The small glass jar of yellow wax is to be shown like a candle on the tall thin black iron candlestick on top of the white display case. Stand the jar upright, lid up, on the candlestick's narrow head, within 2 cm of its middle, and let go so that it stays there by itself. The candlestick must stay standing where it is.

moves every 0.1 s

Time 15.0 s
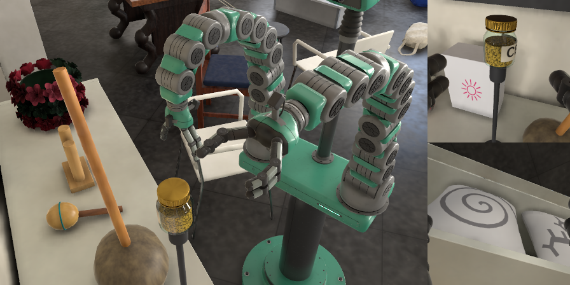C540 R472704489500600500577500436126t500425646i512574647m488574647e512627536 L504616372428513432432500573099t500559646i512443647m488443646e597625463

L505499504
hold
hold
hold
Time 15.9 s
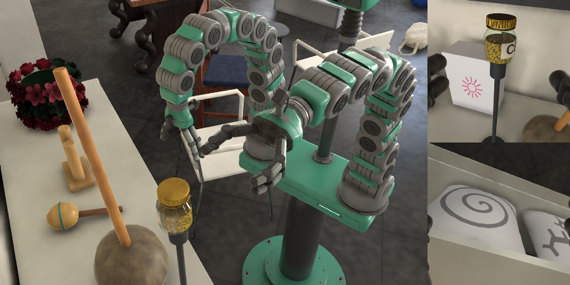C540 R472704489500600500577500436126t500425646i512574647m488574647e513627536 L506616373428514433432500573099t500559646i512443647m488443646e598624464

done
